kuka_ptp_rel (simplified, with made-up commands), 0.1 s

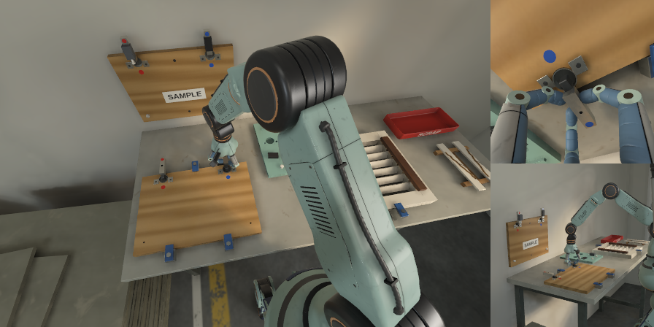R joints -21 40 93 -7 39 -5, 500 188 24, 3 -3 -100, 86 52 1, 21, tips 0 -18 131, 19 10 132, -14 7 131. Torso joints 290. Base. Camera 41 198 679, 55 -10 -83, -17 -98 0

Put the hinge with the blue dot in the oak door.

PTP_REL {A1 -0.03, A2 -0.12, A3 0.11, A4 0.00, A5 0.01, A6 0.27}
GRIP(22.3)
SET_thumb({thumb_x 0.0, thumb_y -1.0, thumb_z 0.0})
SET_index({index_x 1.5, index_y 0.5, index_z 0.0})
SET_middle({middle_x -1.0, middle_y 0.5, middle_z 0.0})
